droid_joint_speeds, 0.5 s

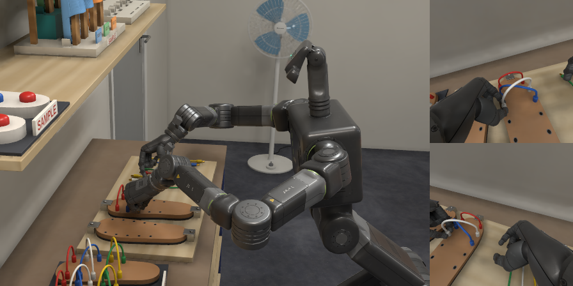R joints 82 37 -67 109 51 -74 86, 563 -57 85, 7 47 -88, 99 -15 0, 10, tips 15 29 124, 15 65 126, 6 43 74, -10 40 66, -21 39 59. L joints 85 45 -73 102 61 -60 66, 590 111 59, 1 -41 -91, -100 1 -2, 0, tips 16 -37 123, 17 -57 125, 7 -45 63, -10 -43 56, -22 -42 51. Torso joints 193. Base. Camera 469 1746 911, -6 -93 -37, -100 5 3

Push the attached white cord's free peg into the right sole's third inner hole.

[0.00, 0.00, 0.00, 0.00, 0.00, 0.00, 0.00, 0.89, 0.000, 0.000, 0.000, 0.000, 0.000, 0.000, 0.000, 0.000, 0.000, 0.000, 0.000, 0.000, 0.000, 0.000, 0.000, -0.01, 0.01, 0.00, 0.01, -0.01, 0.00, 0.01, 1.00, 0.000, 0.000, 0.000, 0.000, 0.000, 0.000, 0.000, 0.000, 0.000, 0.000, 0.000, 0.000, 0.000, 0.000, 0.000, 0.000, 0.000, 0.000, 0.000]
